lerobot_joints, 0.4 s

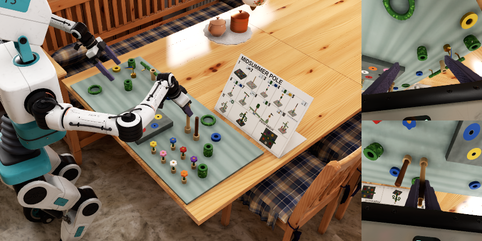R joints 93 51 -94 90 75 -65 37, 624 -285 129, 46 4 -89, -10 99 -1, 14. L joints 96 64 -101 122 76 -51 24, 490 178 128, 44 -36 -82, 63 78 0, 128. Torso joints 278. Base. Camera -152 -1432 1351, 40 62 -68, 84 -54 0
{"right_j1.pos": 92.6, "right_j2.pos": 50.8, "right_j3.pos": -94.5, "right_j4.pos": 89.8, "right_j5.pos": 75.4, "right_j6.pos": -65.2, "right_j7.pos": 36.8, "right_grip.pos": 11, "left_j1.pos": 96.2, "left_j2.pos": 64.2, "left_j3.pos": -101.4, "left_j4.pos": 122.3, "left_j5.pos": 75.8, "left_j6.pos": -51.4, "left_j7.pos": 24.2, "left_grip.pos": 100, "t1.pos": 277.7, "forward.pos": 0.0, "left.pos": 0.0, "turn_left.pos": 0.0}

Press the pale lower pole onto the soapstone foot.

{"right_j1.pos": 94.8, "right_j2.pos": 50.8, "right_j3.pos": -96.4, "right_j4.pos": 89.6, "right_j5.pos": 77.1, "right_j6.pos": -64.9, "right_j7.pos": 36.4, "right_grip.pos": 0, "left_j1.pos": 95.6, "left_j2.pos": 63.2, "left_j3.pos": -101.6, "left_j4.pos": 121.4, "left_j5.pos": 75.2, "left_j6.pos": -50.9, "left_j7.pos": 24.5, "left_grip.pos": 100, "t1.pos": 275.7, "forward.pos": -0.1, "left.pos": 0.0, "turn_left.pos": 0.0}
